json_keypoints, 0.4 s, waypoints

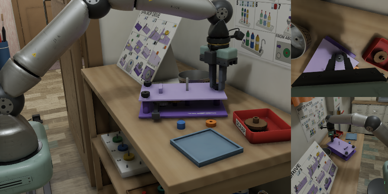R 669 -115 879, 0 0 -100, 27 -96 0, 25. Base. Camera 128 -935 1214, 32 88 -35, 93 -36 -5
{"arm": {"points": [669.3, -114.4, 999.4, 663.4, -93.3, 879.3, 675.4, -136.5, 879.5]}, "base": [0.0, 0.0, 0.000]}

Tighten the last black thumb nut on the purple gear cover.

{"arm": {"points": [668.8, -115.3, 999.4, 661.4, -88.8, 879.3, 676.4, -142.7, 879.5]}, "base": [0.0, 0.2, 0.000]}
